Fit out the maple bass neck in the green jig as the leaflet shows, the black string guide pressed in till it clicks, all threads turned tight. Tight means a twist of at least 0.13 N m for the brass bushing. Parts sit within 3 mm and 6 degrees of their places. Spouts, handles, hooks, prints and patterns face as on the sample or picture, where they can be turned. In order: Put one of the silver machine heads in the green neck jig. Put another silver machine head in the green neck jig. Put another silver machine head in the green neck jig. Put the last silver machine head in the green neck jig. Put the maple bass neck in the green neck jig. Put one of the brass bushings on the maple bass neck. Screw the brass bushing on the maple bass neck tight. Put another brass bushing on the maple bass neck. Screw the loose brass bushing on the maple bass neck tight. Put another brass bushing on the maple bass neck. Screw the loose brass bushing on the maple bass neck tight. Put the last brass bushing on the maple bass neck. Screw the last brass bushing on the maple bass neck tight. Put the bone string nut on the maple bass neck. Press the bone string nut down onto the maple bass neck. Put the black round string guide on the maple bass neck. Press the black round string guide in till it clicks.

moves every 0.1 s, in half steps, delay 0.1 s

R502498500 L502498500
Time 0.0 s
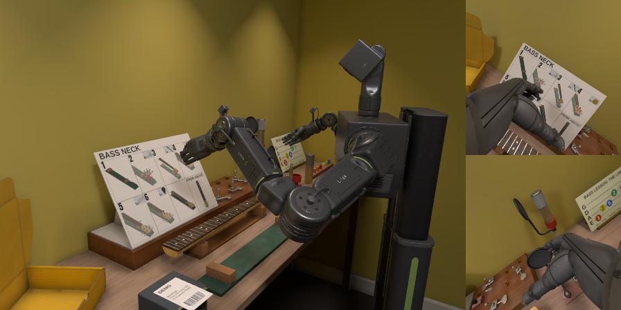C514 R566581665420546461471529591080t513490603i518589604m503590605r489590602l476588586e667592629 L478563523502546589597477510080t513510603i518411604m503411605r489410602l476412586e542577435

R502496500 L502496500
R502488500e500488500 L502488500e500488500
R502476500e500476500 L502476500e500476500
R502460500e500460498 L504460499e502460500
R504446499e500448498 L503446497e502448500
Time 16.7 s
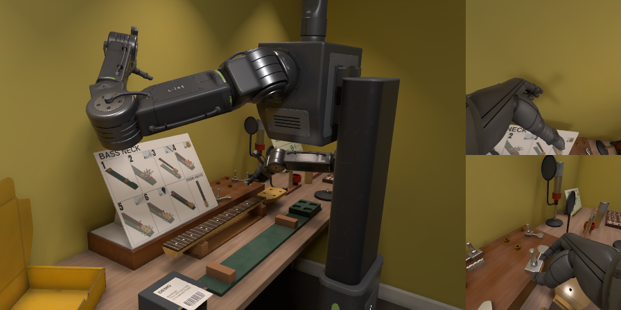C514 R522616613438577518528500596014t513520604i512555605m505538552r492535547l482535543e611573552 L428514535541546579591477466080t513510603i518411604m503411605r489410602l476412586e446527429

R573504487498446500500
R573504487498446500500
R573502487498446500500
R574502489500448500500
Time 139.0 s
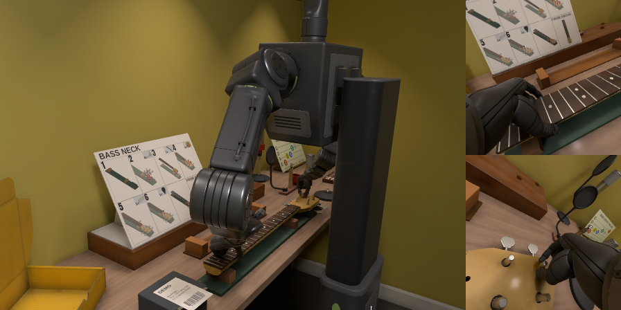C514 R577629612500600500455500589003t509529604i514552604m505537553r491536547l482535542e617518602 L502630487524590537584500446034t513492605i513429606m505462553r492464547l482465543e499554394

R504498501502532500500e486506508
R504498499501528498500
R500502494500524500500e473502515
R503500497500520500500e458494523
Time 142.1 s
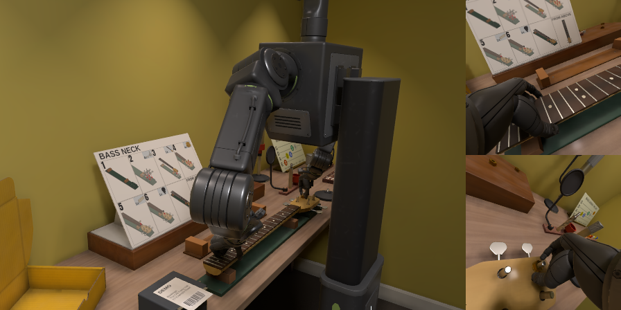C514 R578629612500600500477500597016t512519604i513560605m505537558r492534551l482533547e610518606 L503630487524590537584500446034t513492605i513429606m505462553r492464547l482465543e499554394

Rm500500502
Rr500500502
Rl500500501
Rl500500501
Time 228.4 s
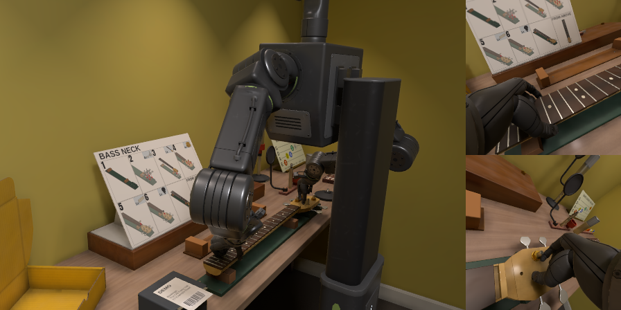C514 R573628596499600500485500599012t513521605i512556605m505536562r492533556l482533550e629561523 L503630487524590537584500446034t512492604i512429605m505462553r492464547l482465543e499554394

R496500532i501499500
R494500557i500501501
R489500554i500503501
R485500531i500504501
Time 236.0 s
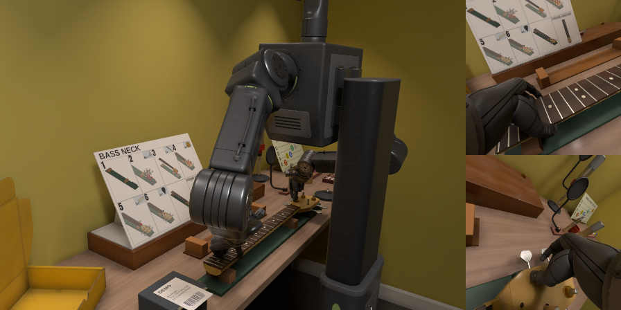C514 R566629603499600500485500599013t516521605i513557605m505537562r492533556l482533550e625566532 L503630487524590537584500446034t512492604i512429605m505462553r492464547l482465543e499554394

R501500496t498505499
R503500470t497504499
R504500445t496503499e509486454
R510500450t496502500e512484460
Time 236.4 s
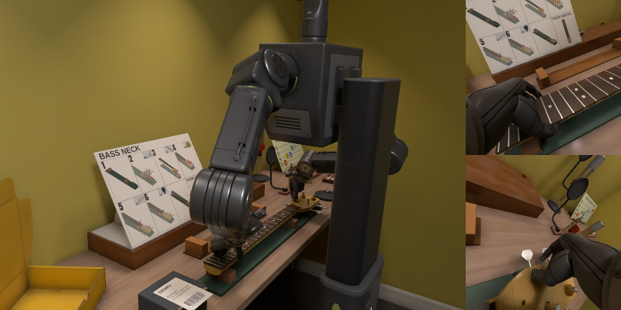C514 R566629602499600500485500599010t516524604i513557605m505537562r492533556l482533550e625566531 L503630487524590537584500446034t512492604i512429605m505462553r492464547l482465543e499554394

R513498472t498497501e513486478
R517500496t500496501e512488497
R520500507t500496501e514490505
R525502508i499498500e514488505
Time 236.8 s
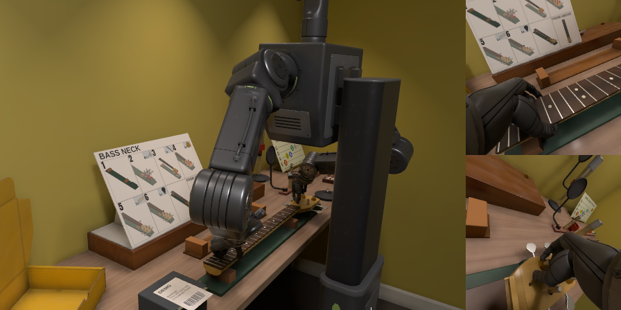C514 R567629596499600500485500599012t512524604i513559605m505537562r492533556l482533550e627564526 L503630487524590537584500446034t512492604i512429605m505462553r492464547l482465543e499554394

R528500503e515486500
R530500494i498498500
R527502493i498496499
R515500519i499494499
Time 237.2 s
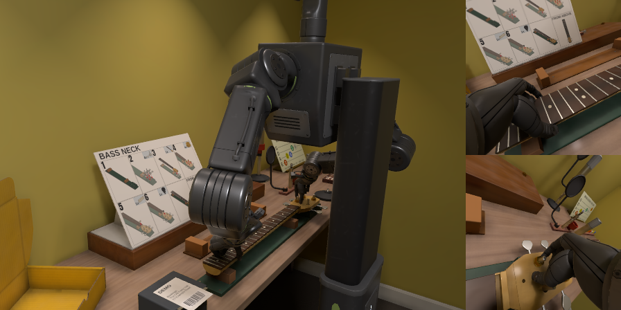C514 R571629597499600500485500599016t512521605i512562606m505537562r492533556l482533550e629562526 L502630487524590537584500446034t512492604i512429605m505462553r492464547l482465543e499554394

R504502548i500492499
R494500547i500494499
R487500528i500499500
R483500504i500501500
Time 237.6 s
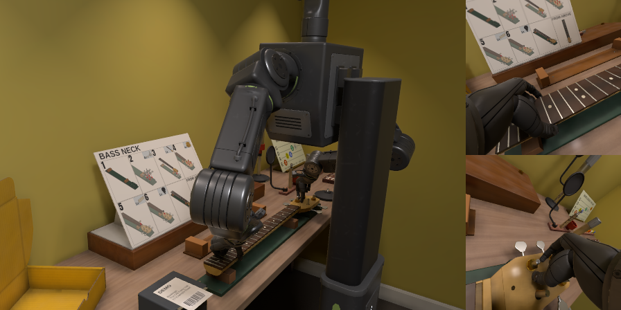C514 R572629602499600500485500599012t512521605i512555605m505536562r492533556l482533550e629562530 L503630487524590537584500446034t512492604i512429605m505462553r492464547l482465543e499554394

R480500493i500502500
R478498493
R477498498
R477500506t504501499
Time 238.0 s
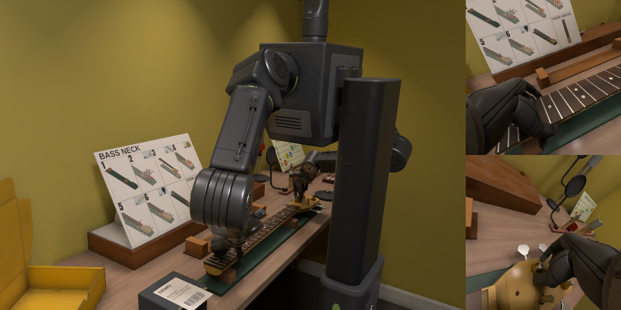C514 R569629601499600500485500599015t509519605i513557605m505537562r492533556l482533550e628564530 L503630487524590537584500446034t512492604i512429605m505462553r492464547l482465543e499554394

R481500507t504503499
R489500480t503504499
R498500451t503506499
R506500453t502506499
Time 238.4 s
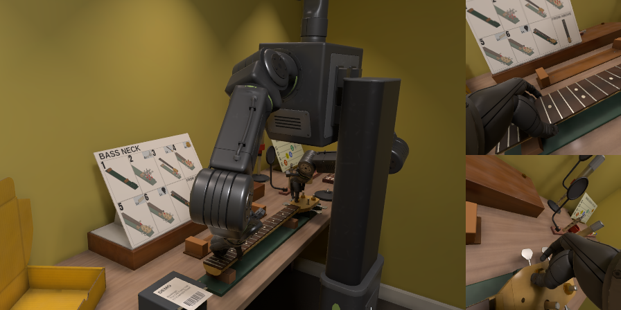C514 R566629601499600500485500599015t514519604i513557605m505537562r492533556l482533550e626565531 L503630487524590537584500446034t512492604i512429605m505462553r492464547l482465543e499554394

R514500474t499501500
R518500497e515488500
R521500509t498498501e517488508
R525502508e517488508
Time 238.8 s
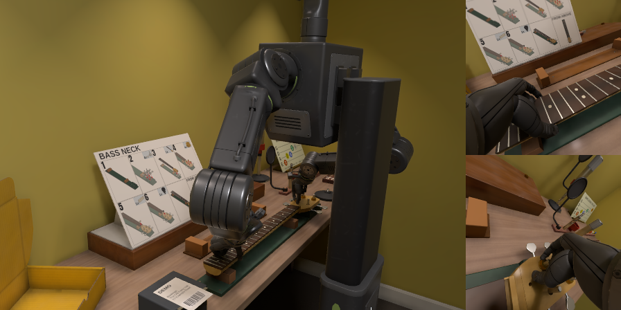C514 R568629596499600500485500599013t513522604i513559605m505537562r492533556l482533550e627564526 L503630487524590537584500446034t512492604i512429605m505462553r492464547l482465543e499554394

R527502501i499498500e516486500
R529502493
R523500492i499495499
R513500519i500493499
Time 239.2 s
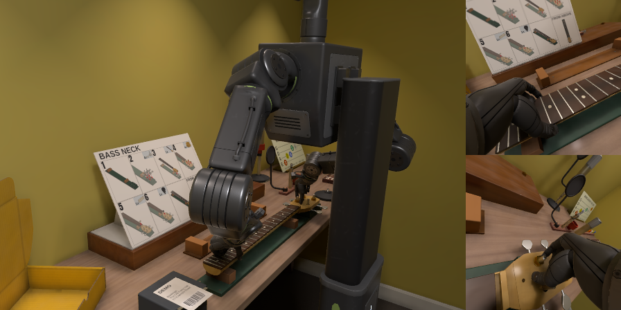C514 R571629597499600500485500599016t513521605i512562606m505537562r492533556l482533550e629562527 L503630487524590537584500446034t512492604i512429605m505462553r492464547l482465543e499554394

R504500548i500492499
R494500547i501493499
R487500528i500499500
R483500504i500502500
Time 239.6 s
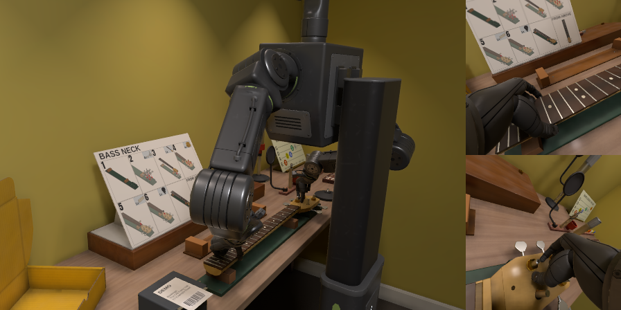C514 R572629601499600500485500599013t513521605i512555605m505536562r492533556l482533550e630562530 L503630487524590537584500446034t512492604i512429605m505462553r492464547l482465543e499554394

R480500493
R478500493
R477500498 Lt503486499
R477500506t504502499
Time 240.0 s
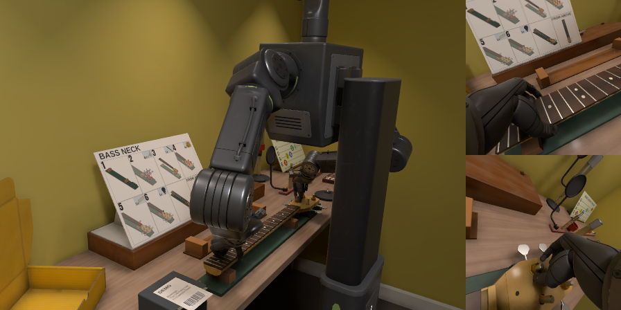C514 R569629601499600500485500599015t509519605i513557605m505537562r492533556l482533550e628563531 L503630487524590537584500446034t512492604i512429605m505462553r492464547l482465543e499554394

R482500509t505502499i500502500
R500498498
R516498483t503504499
R521498478
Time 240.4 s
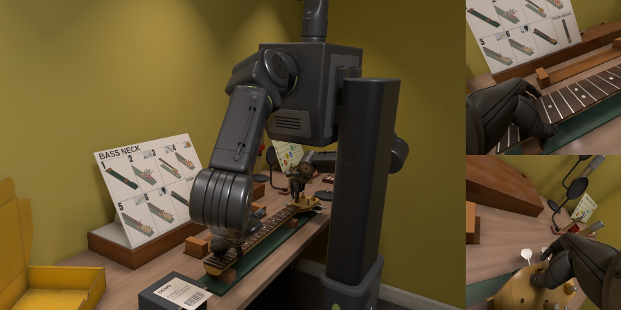C514 R567629602499600500485500599018t514517604i513559605m505537562r492533556l482533550e626565531 L503630487524590537584500446034t512492604i512429605m505462553r492464547l482465543e499554394

Rt500503500
Rt498500500
Rt498499501
hold
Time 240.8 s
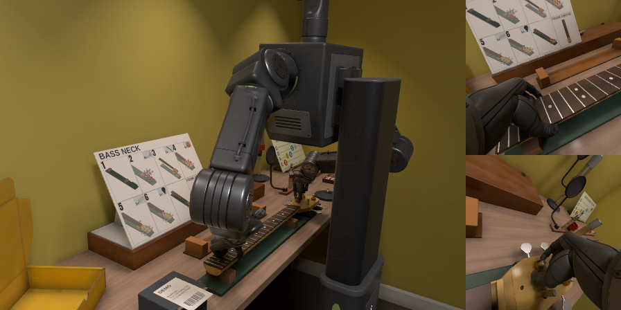C514 R569629599499600500485500599014t514521604i513559605m505537562r492533556l482533550e628563529 L503630487524590537584500446034t513492604i512429605m505462553r492464547l482465543e499554394

hold
R500500500500468500500e537470540
R500500502502438500500
R500502502502410500500
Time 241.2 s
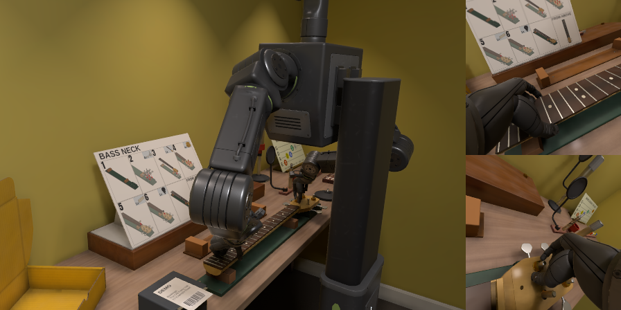C514 R569629599499600500479500598015t513520605i513559605m505537562r492533556l482533550e629563529 L503630487524590537584500446034t513492604i512429605m505462553r492464547l482465543e499554394

R500502502500400500500
R500502502500394500500
R500500500498398500500
R502500500498424500500t499500500
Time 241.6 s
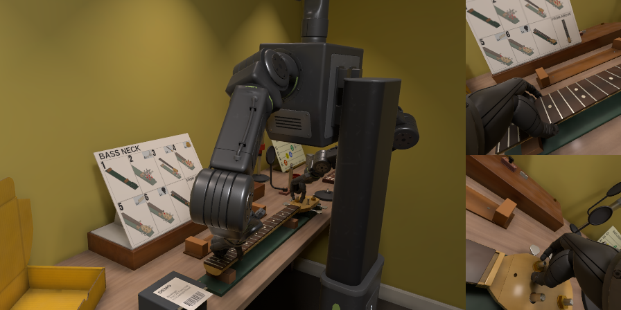C514 R569629600500600501439499579015t513520605i513559605m505537562r492533556l482533550e640549549 L503630487524590537584500446034t513492604i512429605m505462553r492464547l482465543e499554394

hold
hold
Rt499503500i500498500
Rt500505500i500496500
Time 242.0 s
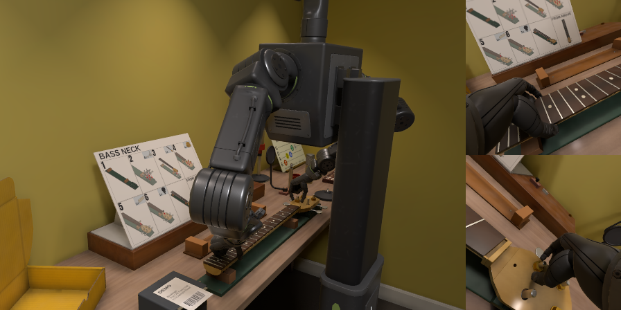C514 R569629600499600500417499555015t513520605i513559605m505537562r492533556l482533550e642537566 L503630487524590537584500446034t512492604i512429605m505462553r492464547l482465543e499554394

Rt500506500i500496500
Rt500505500i500496500 Lt501486499
R498500500t500505500i500496500
Rt500505500i500496500
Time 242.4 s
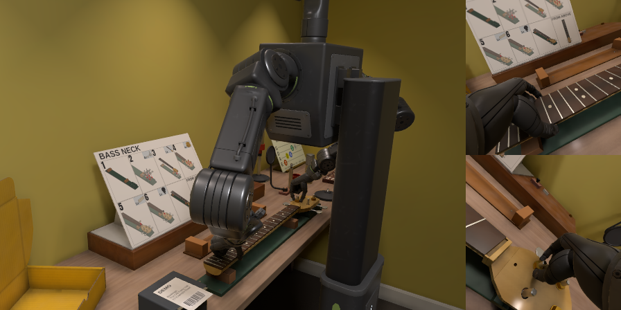C514 R569629600499600500416499555007t513526605i513555605m505536562r492533556l482533550e642537566 L503630487524590537584500446034t512492604i512429605m505462553r492464547l482465543e499554394

Rt500506500i499500500
Rt500510496i501491497m500500499r500500499l501500499
Rt502520492i503482493m500500497r500500498l501500498
Rt503526487i505474488r500500497
Rm500500497l501500498
